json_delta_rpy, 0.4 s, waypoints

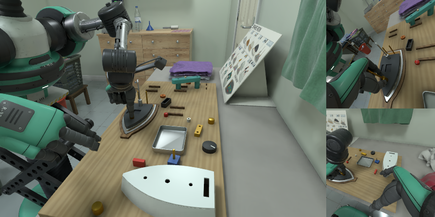R 418 -288 153, -17 57 -80, 98 2 -20, 96, tips 15 -9 124, 24 102 126, 7 103 125, -10 40 66, -21 39 60. L 440 -45 71, 0 5 -100, 54 -84 -4, 2, tips 17 -34 124, 17 -57 126, 6 -45 63, -10 -42 56, -22 -42 51. Base. Camera 669 -533 364, -21 85 -48, 98 21 -4

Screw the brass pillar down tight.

{"right": {"position": {"x": 0.5, "y": 0.5, "z": 0.1}, "thumb": {"thumb_x": 0.0, "thumb_y": -0.1, "thumb_z": 0.2}, "index": {"index_x": 0.1, "index_y": 1.9, "index_z": 0.0}, "middle": {"middle_x": 0.0, "middle_y": 0.2, "middle_z": 0.0}, "ring": {"ring_x": -0.1, "ring_y": 0.0, "ring_z": -0.4}, "little": {"little_x": 0.2, "little_y": 0.0, "little_z": 0.0}}, "left": {"position": {"x": 1.6, "y": 0.5, "z": 0.5}, "rotation": {"roll": 0.1, "pitch": 0.0, "yaw": 13.3}, "grip": 0.05, "thumb": {"thumb_x": 0.2, "thumb_y": 2.6, "thumb_z": 0.2}, "index": {"index_x": -0.2, "index_y": -2.4, "index_z": 0.2}, "middle": {"middle_x": 0.0, "middle_y": 0.5, "middle_z": 0.7}, "ring": {"ring_x": -0.2, "ring_y": -0.2, "ring_z": -0.3}, "little": {"little_x": 0.4, "little_y": 0.0, "little_z": 0.0}}, "base": {"forward": -0.1, "left": 0.0, "turn_left": 0.0}}
